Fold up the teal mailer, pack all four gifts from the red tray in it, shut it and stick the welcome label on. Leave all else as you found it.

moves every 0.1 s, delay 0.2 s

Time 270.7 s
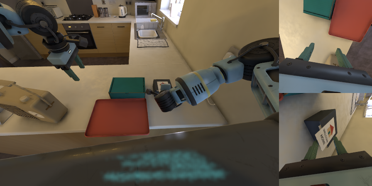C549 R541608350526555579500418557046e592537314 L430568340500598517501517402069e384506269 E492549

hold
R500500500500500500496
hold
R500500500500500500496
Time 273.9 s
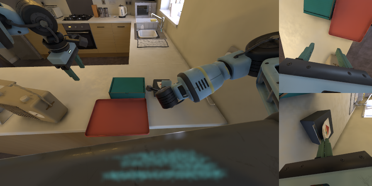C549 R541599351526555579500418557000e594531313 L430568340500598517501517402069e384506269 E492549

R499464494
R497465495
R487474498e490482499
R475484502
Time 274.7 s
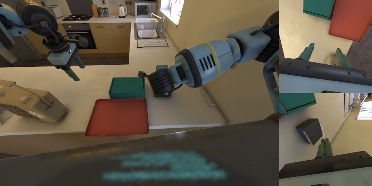C549 R527580350526555579500418557000e583520313 L430568340500599517501517402069e384506269 E492549

R454502510
R454501510e456504504
R454502510e456504501
R455502510
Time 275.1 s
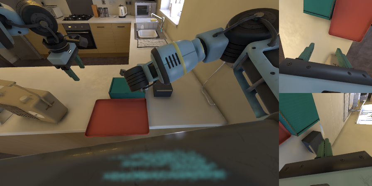C549 R507581355526556579500418558000e564522317 L430568340500599517501517402069e384506269 E492549

R454502510
R458503509
R474501505
R490500502
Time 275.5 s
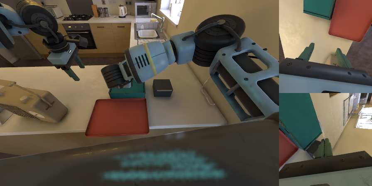C549 R488582359526556579500418558000e546526316 L430568340500599517501517402069e384506269 E492549

hold
hold
R501500500
hold
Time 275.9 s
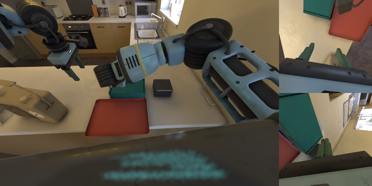C549 R485582360526556579500418558000e544527315 L430568340500598517501517402069e384506269 E492549

R500506502
R501516505
R501523506
R501523504
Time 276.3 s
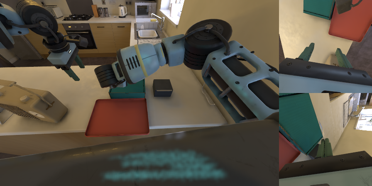C549 R486585361526556579500418558000e544528316 L430568340500598517501517402069e384506269 E492549

R500520501
R500518499
R500517498
R500517497
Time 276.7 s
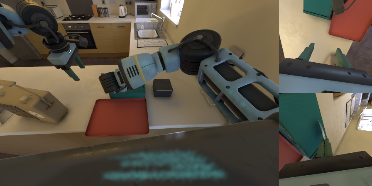C549 R486594362526556579500418557000e542534316 L430568340500598517501517402069e384506269 E492549

R500516497
R500515498
R500515497
R500515497
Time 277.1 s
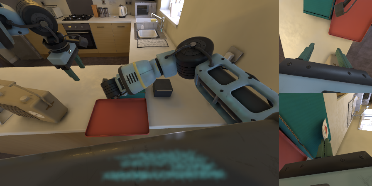C549 R486601361526555579500418557000e541538316 L430568340500598517501517402069e384506269 E492549

R500514498
R500513498
R500508499500500500508
R500502500
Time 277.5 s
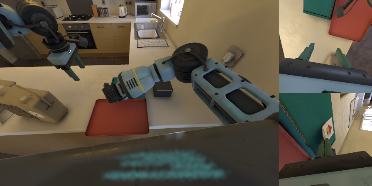C549 R486607360526555579500418557000e540542316 L430568340500598517501517402069e384506269 E492549

R500498500500500500511
R500497500
R500497495
R500497484
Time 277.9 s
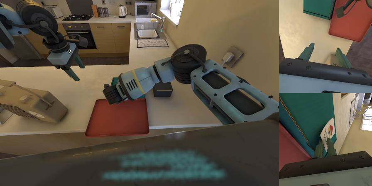C549 R486607360526555579500418557012e540542316 L430568340500598517501517402069e384506269 E492549

R500496477500500500497
R500491479
R500488489500500500497
R500486504
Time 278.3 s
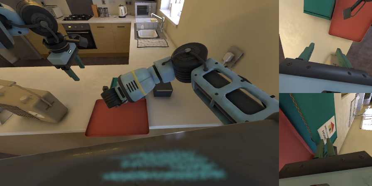C549 R486605352526555579500418557008e540540316 L430568340500598517501517402069e384506269 E492549

R501491516500500500497
R501499523
R500508520
R500516512
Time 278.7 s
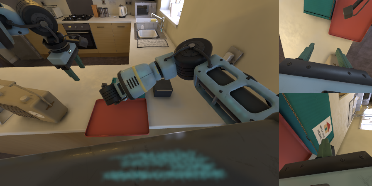C549 R486601357525555579500418557000e541538316 L430568340500598517501517402069e384506269 E492549

R499516505500500500500
hold
R500501500
hold
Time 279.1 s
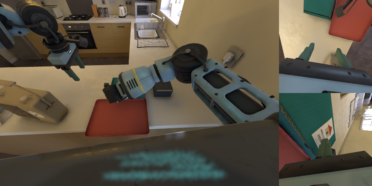C549 R486607360526555579500418557000e540542316 L430568340500599517501517402069e384506269 E492549

hold
R500502500
R500504500
R500505501
R500506501
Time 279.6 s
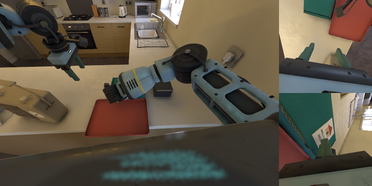C549 R486607360526555579500418557000e540542316 L430568340500598517501517402069e384506269 E492549

R500506501
R500505500
R499505500
R499506500
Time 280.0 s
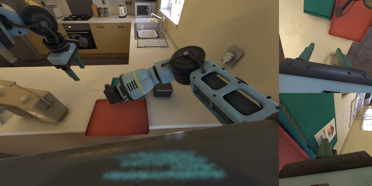C549 R486610361526555579500418557000e540544316 L430568340500599517501517402069e384506269 E492549

R500500500
hold
hold
hold
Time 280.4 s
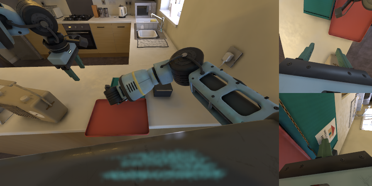C549 R486610361526555579500418557000e540544316 L430568340500599517501517401069e384506269 E492549

hold
hold
R499494508
R499488517
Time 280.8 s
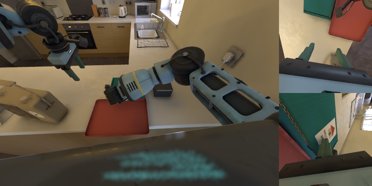C549 R486610361526555579500418557000e540544316 L430568340500598517501517402069e384506269 E492549

R500491525
R500500525
R500510515
R499514505
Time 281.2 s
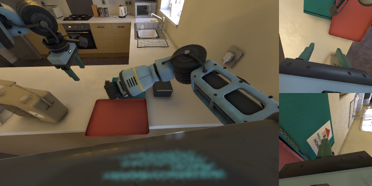C549 R486607368526555579500418557000e540543316 L430568340500598517501517402069e384506269 E492549

R500510500
R500504500
R500497504
R500489510
